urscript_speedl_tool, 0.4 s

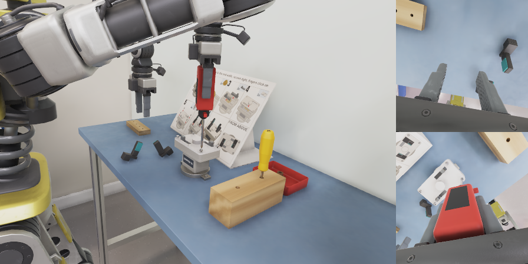R 25 143 685, 0 100 0, 12 0 -99, 42. L -176 275 918, 0 100 0, 60 0 -80, 46. Base. Camera 1256, 2 35 94, 100 -6 0

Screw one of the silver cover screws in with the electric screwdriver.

speedl(in_tool([-0.001, 0.000, 0.026, 0.00, 0.00, 0.00]), a=5) # right
rq_move(181) # right
speedl(in_tool([0.000, 0.000, 0.000, 0.00, 0.00, 0.00]), a=5) # left
rq_move(148) # left
set_base([0.000, 0.000, 0.000])
